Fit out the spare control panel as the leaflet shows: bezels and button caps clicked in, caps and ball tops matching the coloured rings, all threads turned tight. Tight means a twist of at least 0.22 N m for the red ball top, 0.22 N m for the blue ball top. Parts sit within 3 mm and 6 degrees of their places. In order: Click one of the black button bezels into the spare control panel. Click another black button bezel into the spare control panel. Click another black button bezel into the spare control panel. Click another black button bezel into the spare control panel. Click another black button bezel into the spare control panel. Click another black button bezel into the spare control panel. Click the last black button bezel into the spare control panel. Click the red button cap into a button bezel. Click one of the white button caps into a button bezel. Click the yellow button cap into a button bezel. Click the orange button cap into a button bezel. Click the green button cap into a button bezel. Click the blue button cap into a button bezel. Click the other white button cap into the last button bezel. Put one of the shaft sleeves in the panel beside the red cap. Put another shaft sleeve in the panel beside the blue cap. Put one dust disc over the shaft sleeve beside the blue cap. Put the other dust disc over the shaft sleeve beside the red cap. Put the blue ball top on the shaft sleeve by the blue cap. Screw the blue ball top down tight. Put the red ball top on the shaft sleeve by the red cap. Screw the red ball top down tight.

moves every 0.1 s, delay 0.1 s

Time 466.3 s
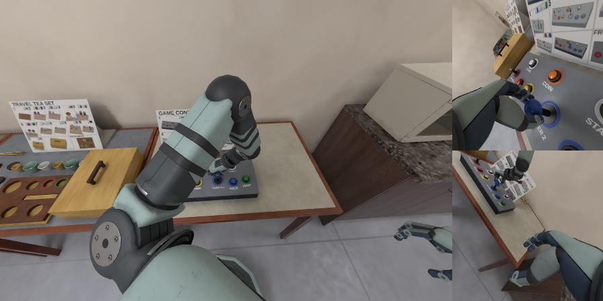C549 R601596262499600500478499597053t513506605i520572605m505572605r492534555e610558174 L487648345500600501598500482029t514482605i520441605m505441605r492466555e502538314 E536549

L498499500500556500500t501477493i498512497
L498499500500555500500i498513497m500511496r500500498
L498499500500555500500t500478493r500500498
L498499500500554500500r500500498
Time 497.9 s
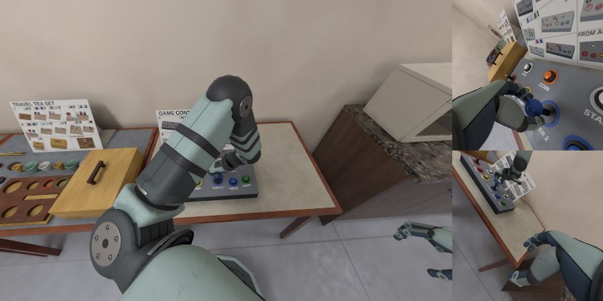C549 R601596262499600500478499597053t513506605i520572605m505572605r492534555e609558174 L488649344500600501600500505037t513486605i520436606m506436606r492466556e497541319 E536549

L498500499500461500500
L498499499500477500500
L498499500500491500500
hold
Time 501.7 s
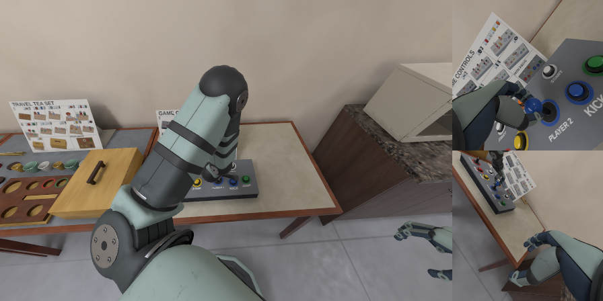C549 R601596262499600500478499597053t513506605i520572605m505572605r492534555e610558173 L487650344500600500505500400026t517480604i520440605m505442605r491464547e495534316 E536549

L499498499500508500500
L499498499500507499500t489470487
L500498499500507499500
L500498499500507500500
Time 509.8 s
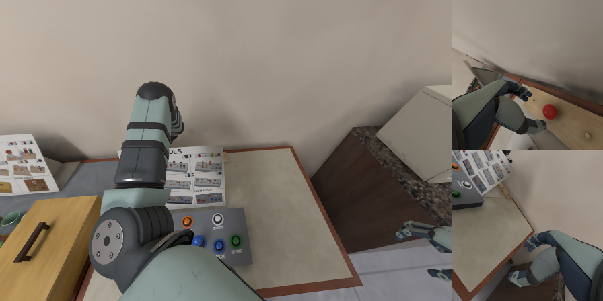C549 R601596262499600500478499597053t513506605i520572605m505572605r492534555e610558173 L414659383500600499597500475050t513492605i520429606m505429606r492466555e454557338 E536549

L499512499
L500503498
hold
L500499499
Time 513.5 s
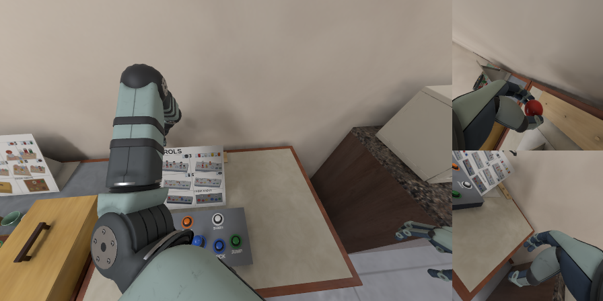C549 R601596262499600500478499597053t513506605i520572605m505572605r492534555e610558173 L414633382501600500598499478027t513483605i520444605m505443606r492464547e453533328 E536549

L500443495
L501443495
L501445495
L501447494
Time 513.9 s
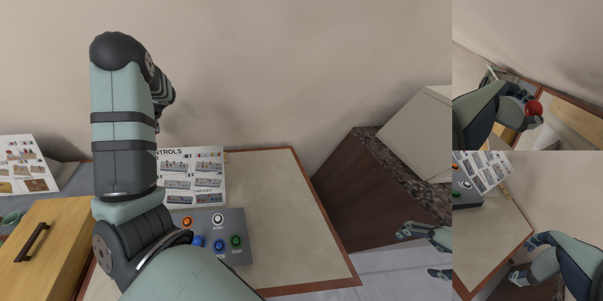C549 R601596262499600500478499597053t513506605i520572605m505572605r492534555e610558174 L414609380501600500598499478027t513483605i520444605m505443606r492464547e455520317 E536549

L500454495
L500465496
L499478498
L499490499
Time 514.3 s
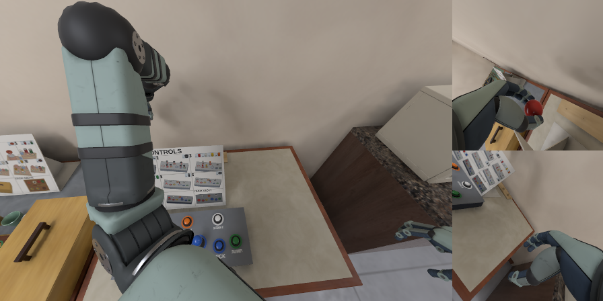C549 R601596262499600500478499597053t513506605i520572605m505572605r492534555e610558174 L415592378501600500598499478027t513483605i520444605m505443606r492464547e457514310 E536549

hold
hold
hold
hold
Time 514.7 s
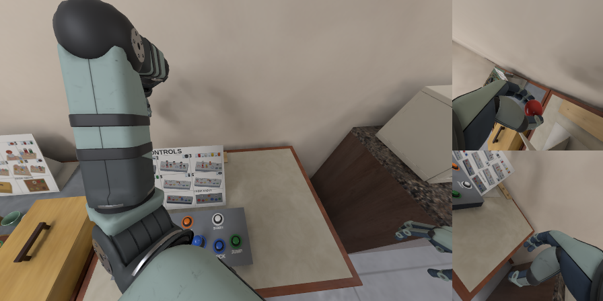C549 R601596262499600500478499597053t513506605i520572605m505572605r492534555e610558174 L415591378501600500598499478027t513483605i520444605m505443606r492464547e457514310 E536549

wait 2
L499500499 B498499503
B493495513
B486490528
B479484542
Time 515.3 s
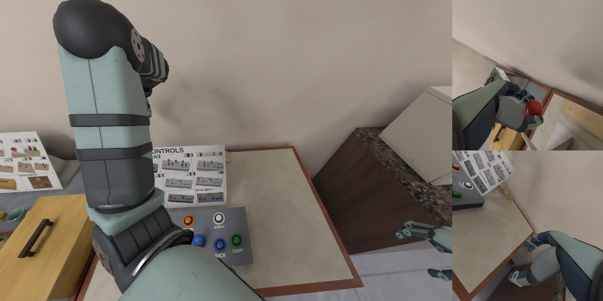C549 R601596261499600500478500597053t513506605i520572605m505572605r492534555e610558172 L414591378501600499598499478027t513483605i520444605m505443606r492464547e457514308 E536549

B473479554
B467474564
L501498497501500500500 B464472571
B463470574
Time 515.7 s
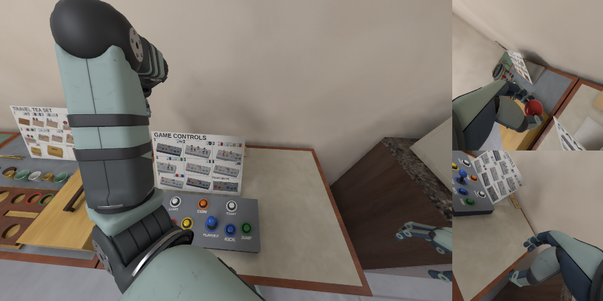C549 R601596262499600500478499597053t513506605i520572605m505572605r492534555e610558173 L414591378501600500598499478027t513483605i520444605m505443606r492464547e458514310 E536549

B464470575
B464471574
B467473568
B471477559
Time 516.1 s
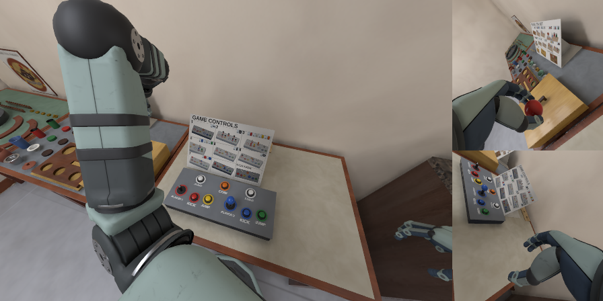C549 R601596262499600500478499597053t513506605i520572605m505572605r492534555e610558174 L415591378501600500598499478027t513483605i520444605m505443606r492464547e458514310 E536549

B475481549
B482487535
B489492521
hold
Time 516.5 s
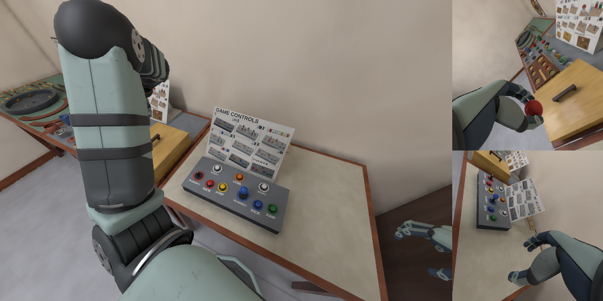C549 R601596263499600501478499597053t513506605i520572605m505572605r492534555e611558175 L415591379501600501598499478027t513483605i520444605m505443606r492464547e458514312 E536549

hold
hold
hold
hold
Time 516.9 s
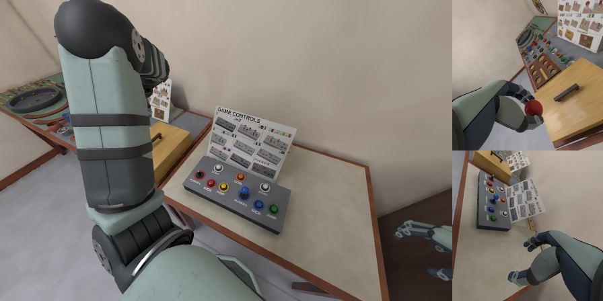C549 R601596262499600500478500597053t513506605i520572605m505572605r492534555e610558173 L415591378501600500598499478027t513483605i520444605m505443606r492464547e457514309 E536549

hold
hold
hold
hold
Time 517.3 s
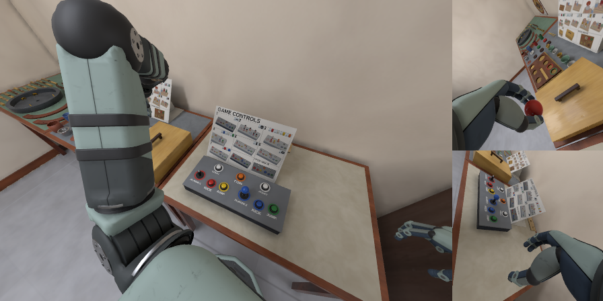C549 R601596262499600501478499597053t513506605i520572605m505572605r492534555e610558174 L415591378501600500598499478027t513483605i520444605m505443606r492464547e457514310 E536549

L508500495
L517502488500499500500
L528509482500498500500
L535518480500497500500
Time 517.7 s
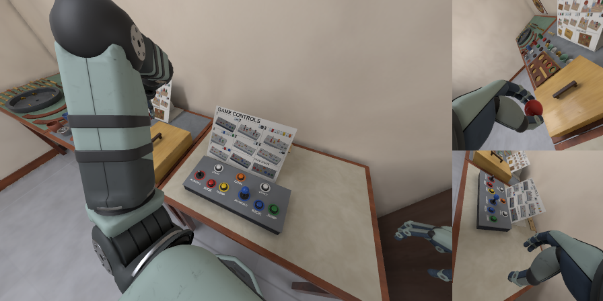C549 R601596262499600500478499597053t513506605i520572605m505572605r492534555e610558173 L421593374501600500598499480027t513483605i520444605m505443606r492464547e460512308 E536549

L537525479500497500500
L535528480500497500500
L534530481500497500500
L534531481
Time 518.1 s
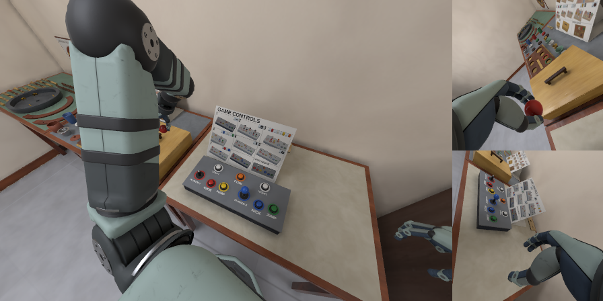C549 R601596262499600500478499597053t513506605i520572605m505572605r492534555e610558174 L435602367500600501599500483027t513483605i520444605m505443606r492464547e464512307 E536549

L532532481500498499500
L531533481500497499500
L530534483500497500500
L529536483499497500500
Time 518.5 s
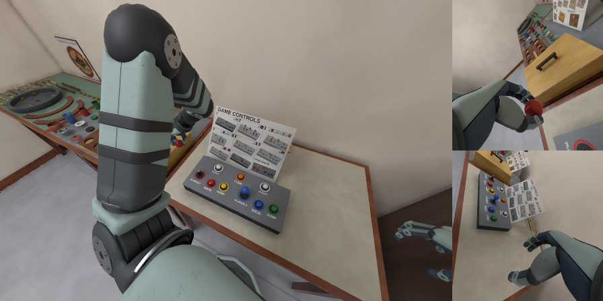C549 R601596262499600500478499597053t513506605i520572605m505572605r492534555e610558174 L451618359500600501599500487027t513483605i520444605m505443606r492464547e473517312 E536549

L528538484
L525540485500498499500
L520540488500497499500
L516539490
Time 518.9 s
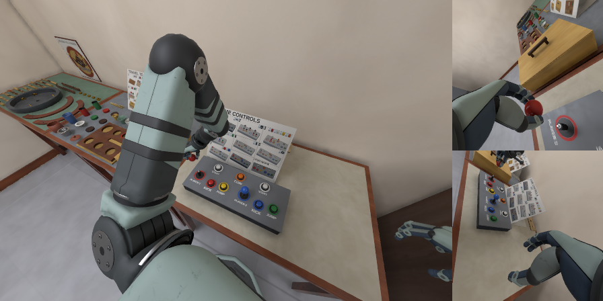C549 R601596262499600500478499597053t513506605i520572605m505572605r492534555e610558174 L461634353500600500600500491027t513483605i520444605m505443606r492464547e480527319 E536549

L510533494500498500500
L504524497
L500513499
L499504499500500499500
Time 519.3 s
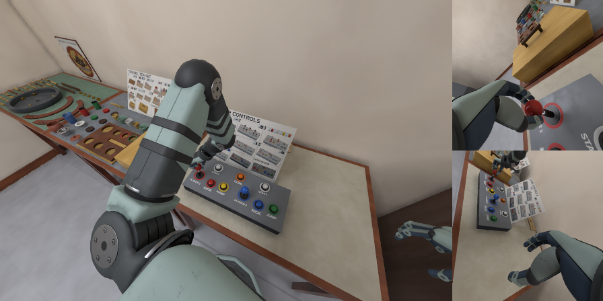C549 R601596262499600500478499597053t513506605i520572605m505572605r492534555e610558173 L464645352499600500600501493027t513483605i520444605m505443606r492464547e484535323 E536549

hold
hold
hold
L499500500
hold
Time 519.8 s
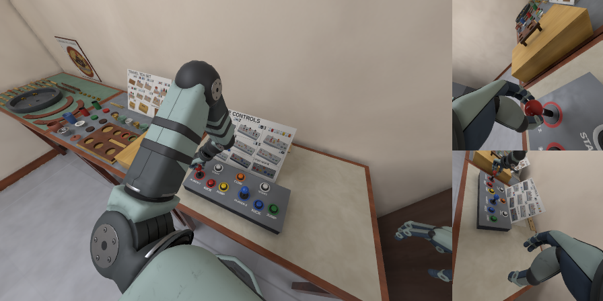C549 R601596262499600500478499597053t513506605i520572605m505572605r492534555e610558174 L464645352500600500600500493027t513483605i520444605m505443606r492464547e484535324 E536549

L498501500
L497502499
L497504499
L498505499
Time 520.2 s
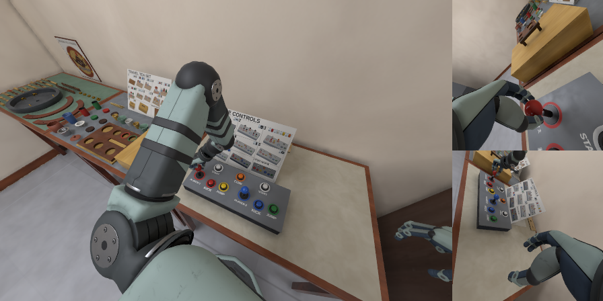C549 R601596262499600500478499597053t513506605i520572605m505572605r492534555e610558174 L464646352500600500600500493027t513483605i520444605m505443606r492464547e484536324 E536549

L499506500
L499506500
L500504500
L499499500
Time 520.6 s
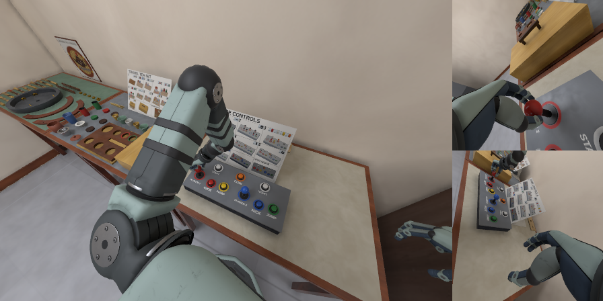C549 R601596262499600501478499597053t513506605i520572605m505572605r492534555e610558174 L464648352500600500600500493027t512483604i520444605m505443606r492464547e485538325 E536549

hold
L499500500
hold
hold
hold
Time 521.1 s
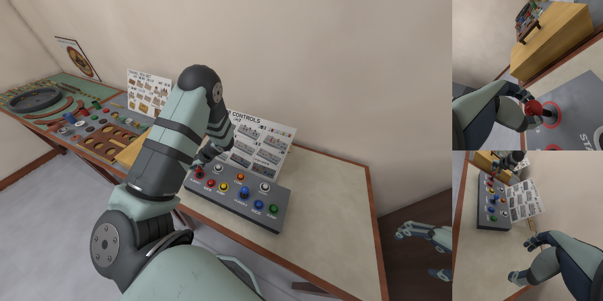C549 R601596262499600500478499597053t513506605i520572605m505572605r492534555e610558174 L464648352500600500600500493027t512483604i520444605m505443606r492464547e484538325 E536549

L501500500500508500500t502479495i498510497m500510497
L501500500500518500500t502477494i498511497m500511496
L501500499501534500500
L501500499500549500500i499512496
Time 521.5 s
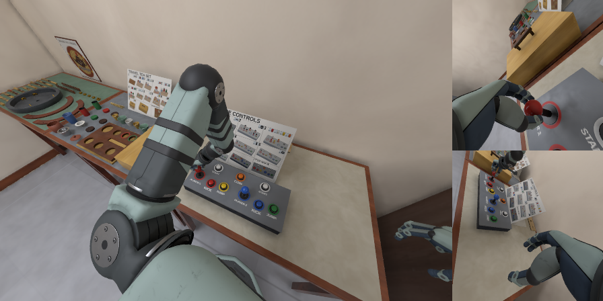C549 R601596262499600500478499597053t513506605i520572605m505572605r492534555e610558174 L464648352500600500597500475027t512483604i519443605m505443606r492464547e486537324 E536549

L500500499500555500500
L500500499500555499500
L500500499500548499500e477495507
L500501499500541499500e479495506
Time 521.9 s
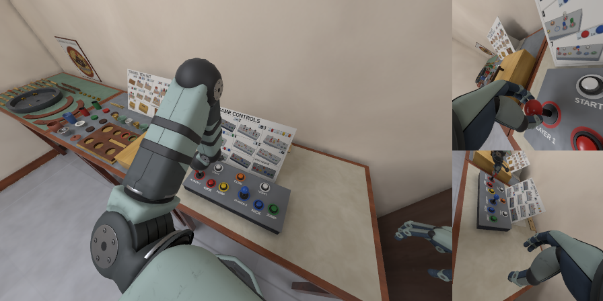C549 R601596262499600500477499597053t513506605i520572605m505572605r492534555e610558174 L464648352500600500545500411027t513482604i520443605m505443606r492464547e482533323 E536549

L499501498499536500500e478496505
L499501498500533500500e471497507
L499500498500531500500e458499509
L499500499500530500500
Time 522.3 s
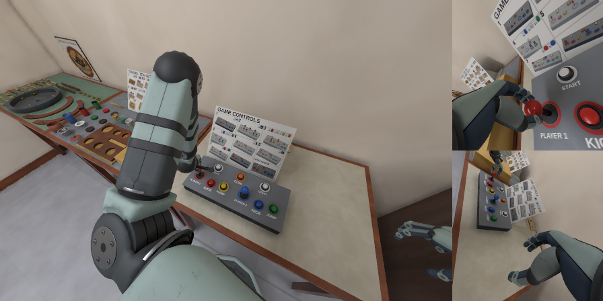C549 R601596262498600500478499597053t513506605i520572605m505572605r492534555e610558174 L464648352500600500503500400027t513482604i520443605m505443606r492464547e475532325 E536549

L499501499499531499500
L499500499499536499500
L499500499500541500500
L499500499501546500500
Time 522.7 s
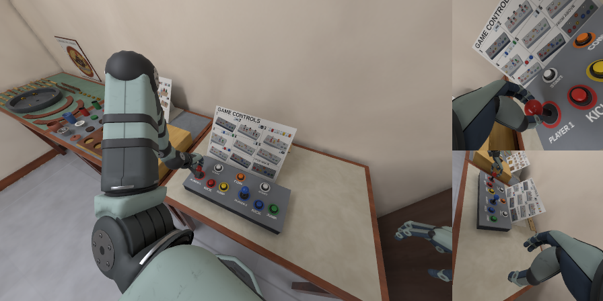C549 R601596262499600500478499597053t513506605i520572605m505572605r492534555e610558174 L466649352501600499449500414027t513483605i520443605m505443606r492464547e448533327 E536549

L499500499500552500500
L499500499500556500500
L499500499500557500500e508516511
L499500499499557500500
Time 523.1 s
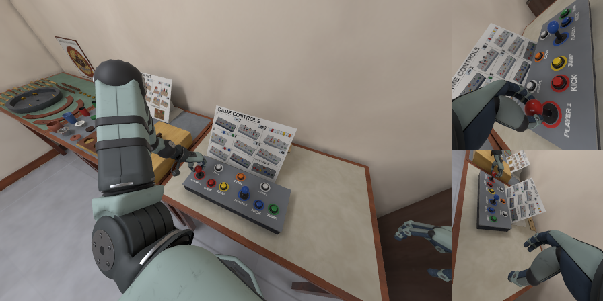C549 R601596262499600500478499597053t513506605i520572605m505572605r492534555e610558174 L466648352501600500403501474027t514483605i520443605m505443606r492464547e445538330 E536549

L499500500499557500500
L498500500500557500500
L498500500500557501500
L498500500500557501500
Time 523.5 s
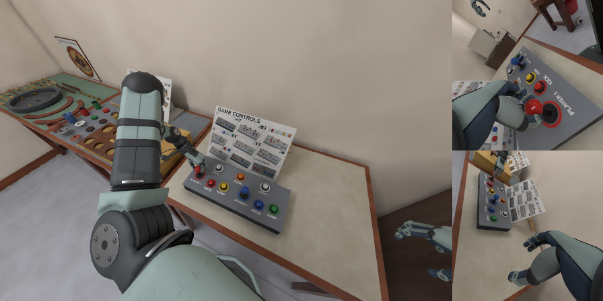C549 R601596262499600500478499597053t513506605i520572605m505572605r492534555e610558174 L465648351501600500416501554027t514482605i520443605m505443606r492464547e453546335 E536549

L499500500500557501500
L499500500500557501500
L499500501500557501500
L499500501500554501500
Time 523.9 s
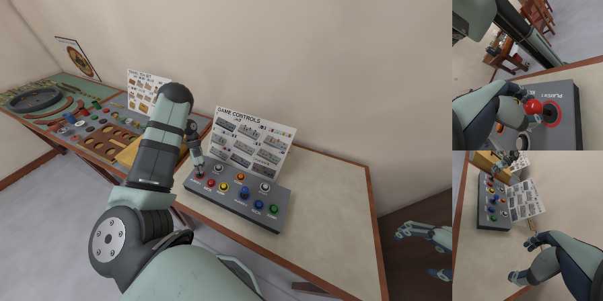C549 R601596262499600500478499597053t513506605i520572605m505572605r492534555e610558174 L465648351501600500481500598027t514482605i520443605m505442606r492464547e472553336 E536549

L499500501500546501500t499479493i497514496m500512495
L499500501500533501500
L500500501500517501500
hold
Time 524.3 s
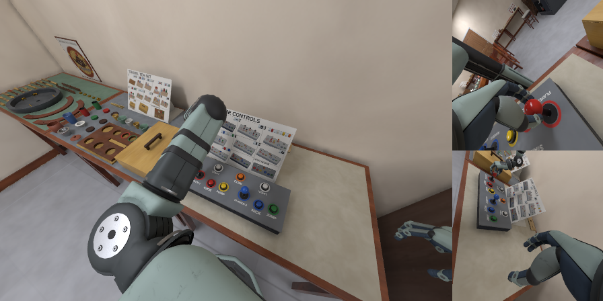C549 R601596262499600500478499597053t513506605i520572605m505572605r492534555e610558174 L464648352500600500529500596027t514482604i519442605m505442606r492464547e488558332 E536549

hold
hold
L500500500500500500500
hold
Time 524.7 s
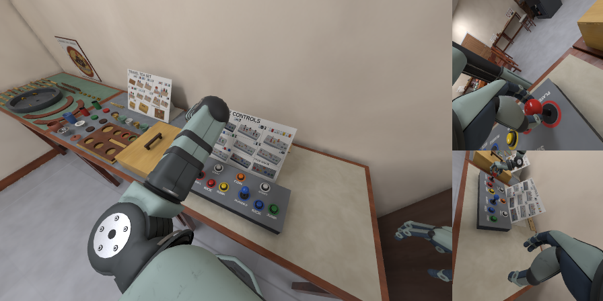C549 R601596262499600500478499597053t513506605i520572605m505572605r492534555e610558174 L464648352500600499530501595027t514482604i519442605m505442606r492464547e489558332 E536549

hold
hold
L500500500501497501500t499486497i499509498m500508498
L500500501502492502500t500497500i500502500m500502500
L500500501501487502500t500501500i500499500m500499500
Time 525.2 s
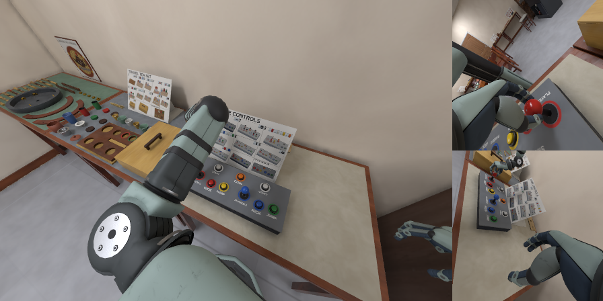C549 R601596262499600500478499597053t513506605i520572605m505572605r492534555e610558174 L464648351501600499529501596027t514482604i519442605m505442606r492464547e488558332 E536549

L501500501501480501500
L500500501501466500500t501501500i499499500
L499500500500453500500t500501500m500500499
L499500500500446500500t500504500i499498500m500497500
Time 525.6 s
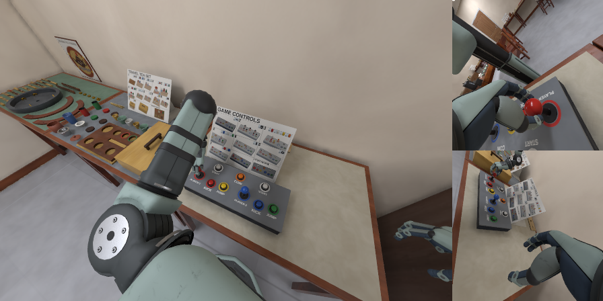C549 R601596262499600500478499597053t513506605i520572605m505572605r492534555e610558173 L464648352500600500489500599031t514484604i519439606m505440606r492464547e471553336 E536549

L500500500500444500500t500503500i499497500
L500499500500445500500t500502500i500498499m500497500
L500499499500445500500i500499499m500499500
L500499499500445500500t500499500m500499500r500501503
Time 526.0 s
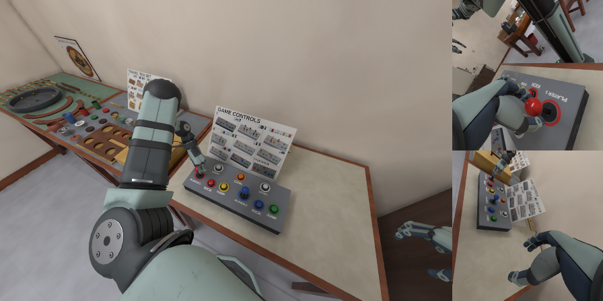C549 R601596262499600500478499597053t513506605i520572605m505572605r492534555e610558173 L465649352500600500420500560037t513486604i519437605m505437606r492464547e454546334 E536549

L499499499500445500500i501499500r500502505
L499499499500445500500t499499500r500502506
L499500499500446500500m500500499r500501505
L499500500501446500500
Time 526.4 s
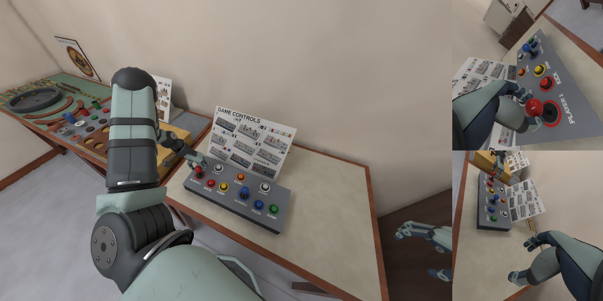C549 R601596262499600500478499597053t513506605i520572605m505572605r492534555e610558174 L465649352500600499400500494037t513486604i519436605m505436606r492466552e447540331 E536549

L499499500501445500500r500500502
L499499500500446500500
L499499499500448500500
L499499499501455501500e531491498
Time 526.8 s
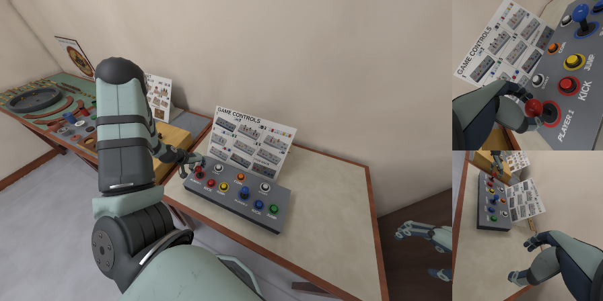C549 R601596262499600500478499597053t513506605i520572605m505572605r492534555e610558174 L465649352501600498442499418037t513486604i520436605m505436605r492466555e449534328 E536549

L500499500501465501500
L500499500500470500500
L499500500500470500500
L499500499500470500500
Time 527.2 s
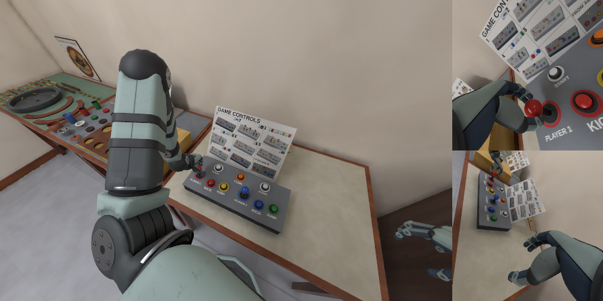C549 R601596262499600500478499597053t513506605i520572605m505572605r492534555e610558174 L465649352501600499491499400037t513486604i520436605m505436605r492466555e468532326 E536549

L500499499501470500500
L499499500501469500500
L499500500500465500500
L498500500500457500500
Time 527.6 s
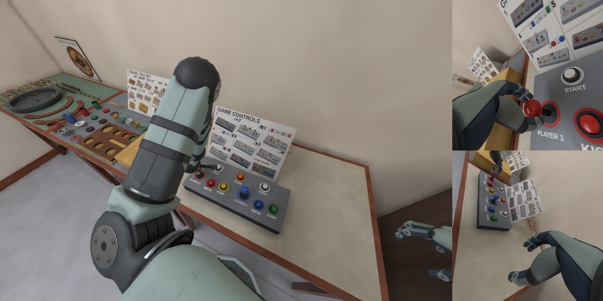C549 R601596262499600500478499597053t513506605i520572605m505572605r492534555e610558174 L464648352500600500535500406037t513486604i520436605m505436605r492466555e490535320 E536549

L498499500500450500500
L498500500501447500500
L499500500500445500500
L499500500500444500500
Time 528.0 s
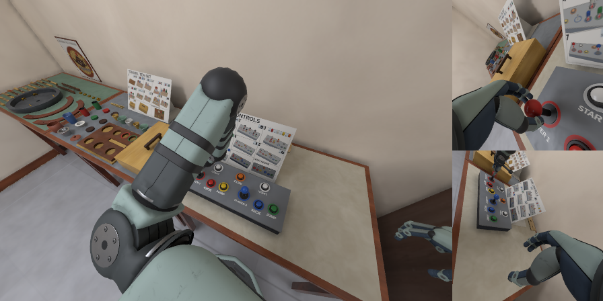C549 R601596262499600500478499597053t513506605i520572605m505572605r492534555e610558174 L464648352500600501588500452037t513486604i520436605m505436605r492466555e496537318 E536549

L499500499500445500500
L498500499499445500500
L498500499499447500500
L498500499500455500500
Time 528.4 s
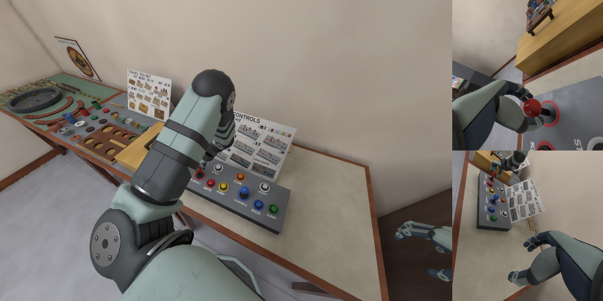C549 R601596262499600500478499597053t513506605i520572605m505572605r492534555e610558173 L464648352500600501595500531037t513486604i520436605m505436605r492466555e486540326 E536549

L498500498500467500500
L499499499500483500500
L500499499
hold
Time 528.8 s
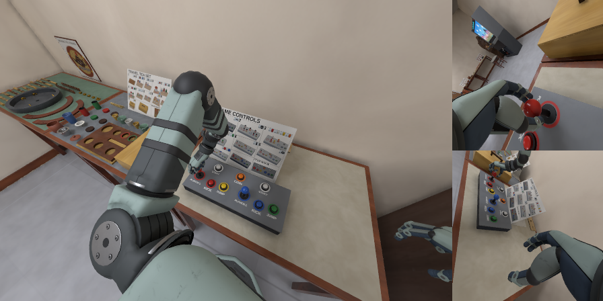C549 R601596262499600500478499597053t513506605i520572605m505572605r492534555e610558173 L465648352499600501575500566037t513486604i520436605m505436605r492466555e480542329 E536549

hold
L499500499500504499500t500497500i500502500m500502500
L498500499500508499500t500495500i500504500m500504500
L498500499500513500500i500504500m500504500
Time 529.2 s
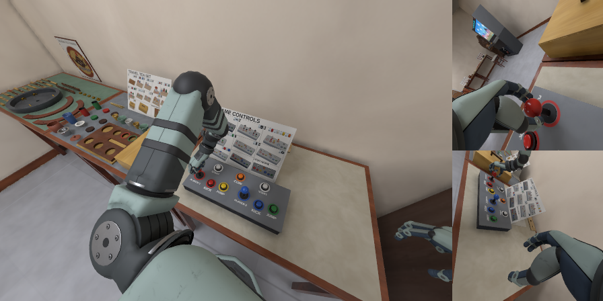C549 R601596262499600500478499597053t513506605i520572605m505572605r492534555e610558173 L465648351500600500578500563035t513484604i520437605m505437605r492466555e480542329 E536549

L499499499500520500500t500496500i500504500m500504500
L499499499500534500500t500501500i500504500m500499500
L499500499500547500500i500502500
L499500499500553500500t499492499i500502500m500504499e532492477
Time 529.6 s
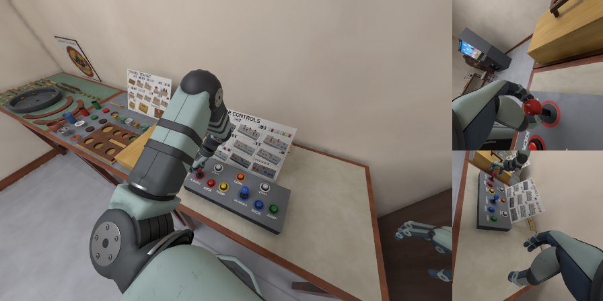C549 R601596262499600500478499597053t513506605i520572605m505572605r492534555e610558173 L464648351500600501596500529031t514483605i520441605m505439605r492466555e489539323 E536549

L499499499500555500500t500481496i499506499m500509498r500500498
L499499500501555500500t501476493i499510497m500511496
L499499500501555500500r500500497
L498499500500555500500t501477493i499512497m500512496
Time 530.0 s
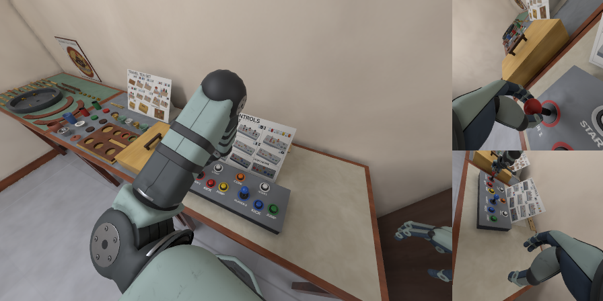C549 R601596262499600500477499597053t513506605i520572605m505572605r492534555e609558174 L464649352500600500587500451027t514480604i520441605m505440605r492466553e497537316 E536549

L498499501500554500500t501478493r500500498
L499499501500545499500r500500498e476495513
L499499500500535499500r500500498
L499499500501531499500
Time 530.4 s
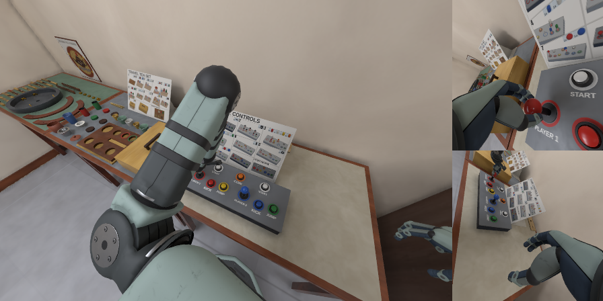C549 R601596262499600500477499597053t513506605i520572605m505572605r492534555e610558174 L464649351500600499534499406027t514480604i520441605m506441605r492466551e489535321 E536549

L499499500501531500500r500499498
L499499500500531500500
L499499500500531500500
L499499500500531500500r500499498
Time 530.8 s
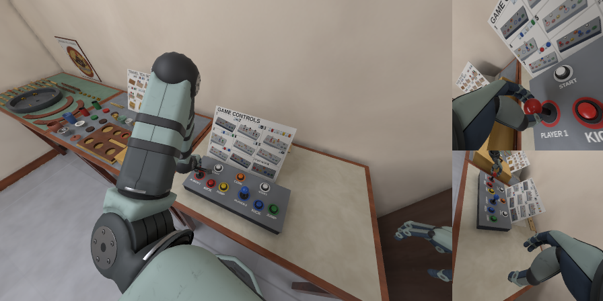C549 R601596262499600500477499597053t513506605i520572605m505572605r492534555e610558173 L465649351501600499490499400026t514480604i520441605m506441605r492465549e463532327 E536549

L499499500500536500500
L500499500500543500500
L500499500500549499500
L500499500500553499500
